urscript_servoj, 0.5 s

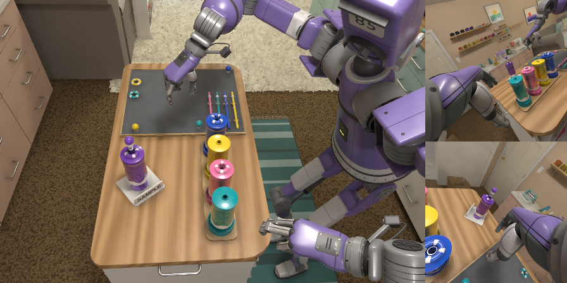R joints 125 57 -89 113 78 -67 39, 519 -166 205, 0 0 -100, 94 35 0, 34, tips 15 13 124, 15 80 126, 6 43 74, -10 40 66. L joints 85 113 -62 124 143 -36 -39, 381 321 223, 21 -36 -91, -80 47 -37, 85, tips 15 4 124, 24 -97 125, 7 -97 125, -10 -40 66. Torso joints 455. Base. Camera 622 542 849, -18 -62 -76, -97 23 5
servoj([2.1787, 0.9996, -1.5575, 1.9771, 1.3538, -1.1766, 0.6834]) # right
rq_move(166) # right
set_thumb([0.015, 0.013, 0.124]) # right
set_index([0.015, 0.080, 0.126]) # right
set_middle([0.006, 0.043, 0.074]) # right
set_ring([-0.010, 0.040, 0.066]) # right
servoj([1.4801, 1.9694, -1.0884, 2.1600, 2.4945, -0.6350, -0.6893]) # left
rq_move(28) # left
set_thumb([0.015, 0.004, 0.124]) # left
set_index([0.024, -0.097, 0.125]) # left
set_middle([0.007, -0.097, 0.125]) # left
set_ring([-0.010, -0.040, 0.066]) # left
set_torso([0.455])
set_base([0.000, 0.000, 0.0000])

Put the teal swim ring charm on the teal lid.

servoj([2.1394, 0.9661, -1.5897, 1.8007, 1.1922, -1.2431, 0.9064]) # right
rq_move(172) # right
set_thumb([0.015, 0.015, 0.124]) # right
set_index([0.015, 0.079, 0.125]) # right
servoj([1.4807, 1.9698, -1.0875, 2.1601, 2.4950, -0.6359, -0.6889]) # left
set_base([0.000, 0.000, -0.0001])
